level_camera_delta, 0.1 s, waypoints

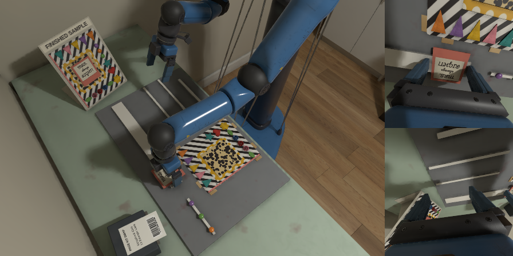R -131 766 740, -30 93 -22, 60 0 -80, 94. L -82 862 379, 1 100 0, 60 0 -80, 91. Base. Camera 1692, 0 84 54, 100 0 0

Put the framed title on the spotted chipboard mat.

R501500500500500500500 L500500500500502501480 B500500500
